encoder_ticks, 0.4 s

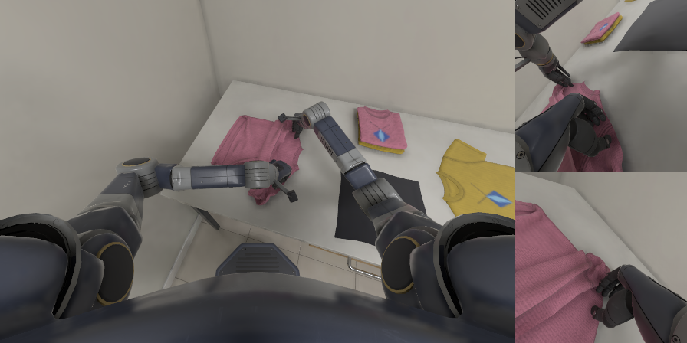R joints 27 47 -57 68 21 -63 29, 643 -175 816, 0 0 -100, 100 -2 0, 25, tips 15 26 124, 21 67 125, 4 67 125, -13 68 121, -28 70 109. L joints 17 54 -99 101 24 -64 53, 390 -85 816, 1 -1 -100, -76 65 -1, 26, tips 15 -26 124, 21 -67 125, 4 -67 125, -12 -68 122, -28 -70 109. Torso joints 565. Base. Head 0 60. Camera 99 0 1410, 50 0 -87, 0 -100 0
2355,2583,1402,2822,2288,1330,2373,25,15,26,124,21,67,125,4,67,125,-13,68,121,-28,70,109,2246,2666,925,3197,2326,1316,2646,26,15,-26,124,21,-67,125,4,-67,125,-12,-68,122,-28,-70,109,565,0,0,2048,2047,2731

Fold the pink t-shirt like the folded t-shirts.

2353,2582,1401,2815,2288,1334,2372,18,16,30,124,21,63,125,4,62,125,-13,64,121,-28,65,109,2245,2664,924,3192,2326,1318,2645,17,15,-31,124,21,-62,125,4,-62,125,-12,-63,122,-28,-65,109,565,0,0,2048,2048,2730
